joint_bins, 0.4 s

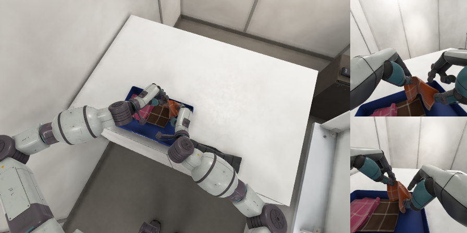R joints 85 19 -70 112 8 -74 97, 730 201 938, 31 52 -80, 95 -14 27, 20, tips 21 30 153, 23 86 155, 9 54 92. L joints 93 73 -73 118 31 -35 80, 767 278 968, 39 -38 -84, -92 -7 -40, 0, tips 21 -47 155, 25 -66 155, 9 -56 79. Torso joints 407. Base. Camera 419 6 1847, 30 20 -93, 45 -89 -4

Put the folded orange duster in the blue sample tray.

128 127 128 126 127 129 128 38 128 130 128 128 126 128 128 128 128 128 128 128 128 128 128 128 1 128 128 128 128 128 128 128 128 128 128 128 128 128
